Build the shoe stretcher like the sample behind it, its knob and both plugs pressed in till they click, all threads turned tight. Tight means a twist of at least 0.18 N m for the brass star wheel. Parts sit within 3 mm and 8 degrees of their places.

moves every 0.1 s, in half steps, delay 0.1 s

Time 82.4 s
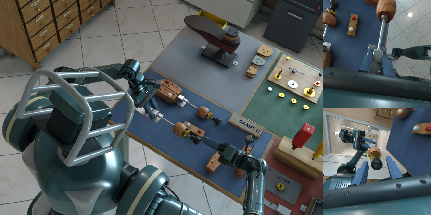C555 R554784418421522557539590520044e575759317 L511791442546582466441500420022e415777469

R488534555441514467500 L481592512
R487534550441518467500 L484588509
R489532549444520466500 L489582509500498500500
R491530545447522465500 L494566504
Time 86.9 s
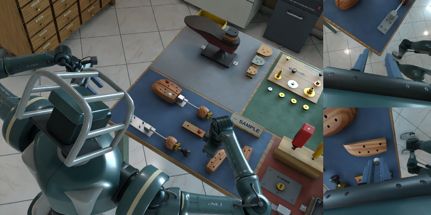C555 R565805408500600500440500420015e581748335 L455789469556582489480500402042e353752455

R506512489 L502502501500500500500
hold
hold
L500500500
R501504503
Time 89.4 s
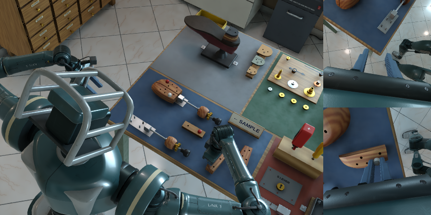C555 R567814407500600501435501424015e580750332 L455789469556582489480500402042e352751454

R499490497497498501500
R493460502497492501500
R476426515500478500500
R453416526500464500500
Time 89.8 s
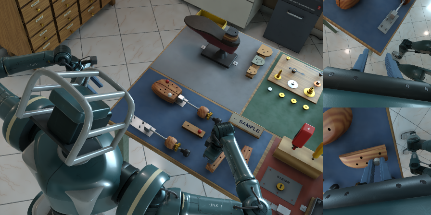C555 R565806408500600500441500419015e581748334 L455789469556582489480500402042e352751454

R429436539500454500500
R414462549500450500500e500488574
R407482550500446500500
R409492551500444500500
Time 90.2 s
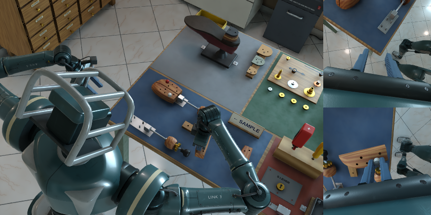C555 R550797415500600500469500405015e581745344 L455789469556582489480500402042e352751454

R409500551500442500500
R411502550500442500500
R411500550500442500500
R411500550500442500500
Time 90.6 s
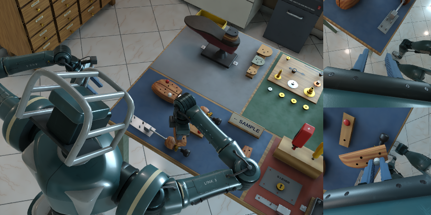C555 R528796427501600500518500402015e575746368 L455789469556582489480500402042e352751454

R411500550500444500500
R409500551500444500500
R406500552500444500500
R406502552500446500500
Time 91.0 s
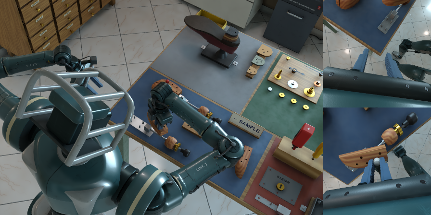C555 R511796436501600500553499415015e567747382 L455789469556582489480500402042e352751454

R407508550502452501500
R412516546502458501500
R443530531500470500500
R476540515500484500500
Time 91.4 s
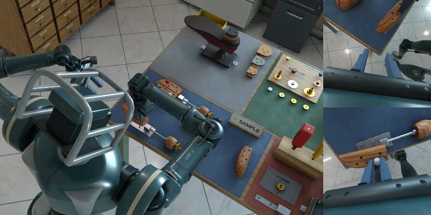C555 R491799446501600500578499438015e552747398 L455789469556582489480500402042e352751454

R497528503501494503500
L500500500
hold
hold
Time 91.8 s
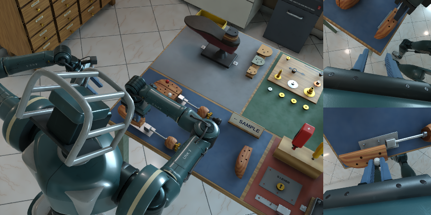C555 R490803447500600500581500442015e550750400 L455789469556582489480500402042e352751454

hold
R498500493502500501500
R496502488503498503500
R497508490
R499512496
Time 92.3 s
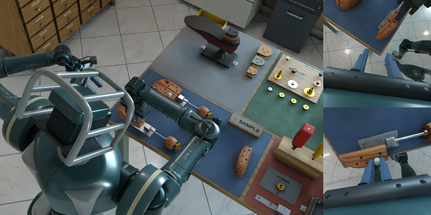C555 R489804445499600502581502442015e551750399 L455789469556582489480500402042e352751454

R501516498
R500520500
R502520501
R500516500
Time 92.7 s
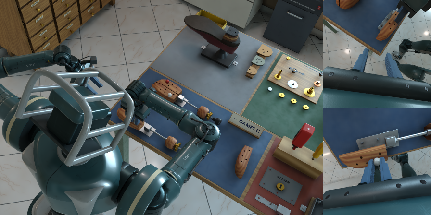C555 R489807445498600502581502442015e551752399 L455789469556582489480500402042e352751454

R500510500
hold
hold
hold
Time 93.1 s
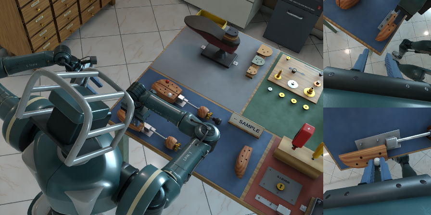C555 R489809445498600502581502442015e551753398 L455789469556582489480500402042e352751454

R500506500
R500512500
R500516500
R500514500
hold
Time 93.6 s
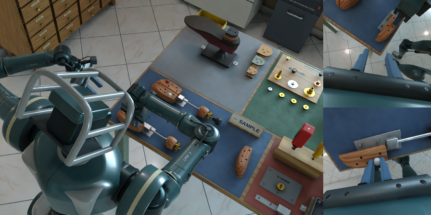C555 R489812445498600502581502442015e551755398 L455789469556582489480500402042e352751454

hold
R500500500
hold
R500500500500500500517
hold
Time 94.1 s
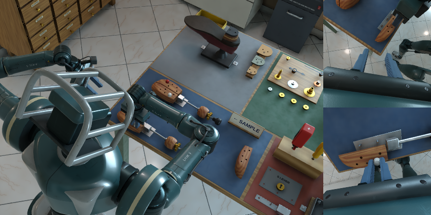C555 R489813445498600502581502442015e551755398 L455789469556582489480500402042e352751454

hold
hold
R503496499
R513478498500504500500
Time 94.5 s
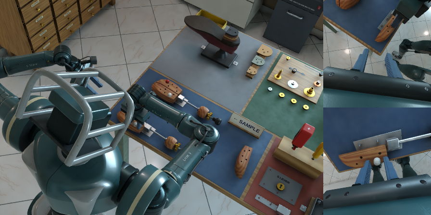C555 R489813445498600502581502442032e551755398 L455789469556582489480500402042e352751454

R530458500500510500500
R565462497500524500500
R599476496498540499500
R615488493498550499500
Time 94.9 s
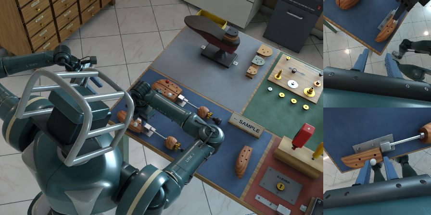C555 R497806445499600502576502435032e555752395 L455789469556582489480500402042e352751454

R616494493500554500500e552490440
R612498494500556500500e545490443
R611498496500558500500
R612498494498558499500
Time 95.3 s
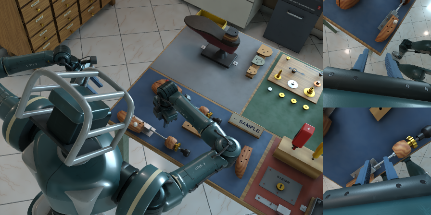C555 R524805444499600501541501409032e568749380 L455789469556582489480500402042e352751454

R613498492498556499500
R615502493498554499500
R609506495501546498500
R584520495501532498500
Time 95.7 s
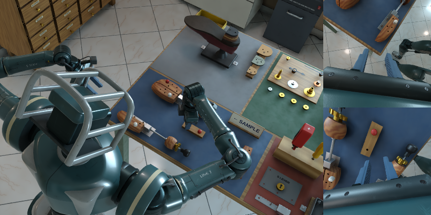C555 R545804443499600500505500400032e573749373 L455789469556582489480500402042e352751454

R550532496500518500500
R522526499500508500500
hold
hold
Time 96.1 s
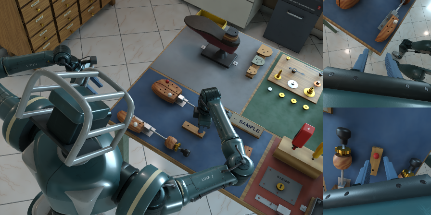C555 R558809443499600500488500401032e574751369 L455789469556582489480500402042e352751454

hold
hold
R499518502
R499538504
R499546502
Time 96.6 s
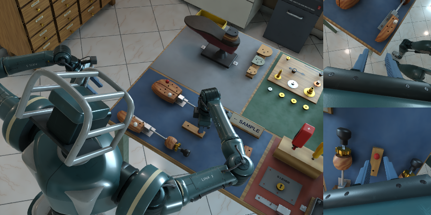C555 R558811443500600500488500401032e574751369 L455789469556582489480500402042e352751454

R499536502
R498522499
hold
hold
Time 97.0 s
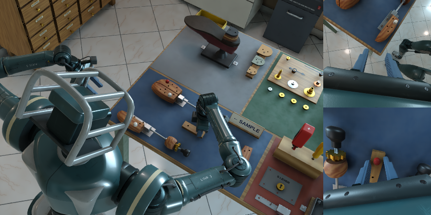C555 R557818444499600500488500401032e573755370 L455789469556582489480500402042e352751454

hold
R500500500498500499468
hold
hold
hold
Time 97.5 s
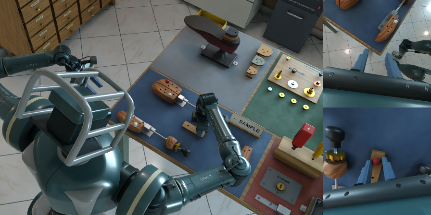C555 R557819444500600499488499401021e573755370 L455789469556582489480500402042e352751454

hold
hold
R503488497
R509466492502502501500
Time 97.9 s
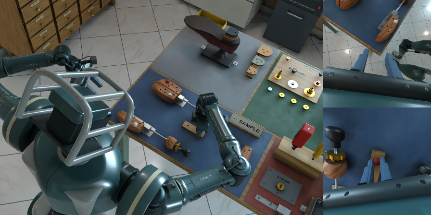C555 R557818444500600499488499401015e573755370 L455789469556582489480500402042e352751454

R527454476502506501500
R554456449500512500500
R573468430500516500500
R581476424500520500500
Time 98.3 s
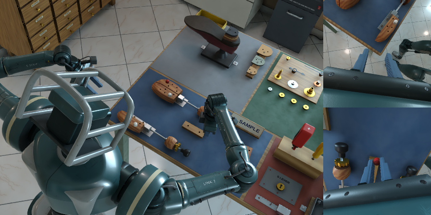C555 R566810436500600500482500402015e576751363 L455789469556582489480500402042e352751454

R582480422500522500500
R582482422500522500500e513482426
R582484422499520502500e508478427
R578486425499520502500
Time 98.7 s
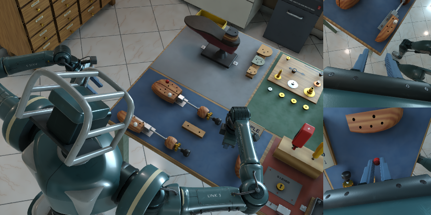C555 R584805420500600501467501406015e580748346 L455789469556582489480500402042e352751454

R566498438500516500500
R544514458
R522520478498504499500
R509512492
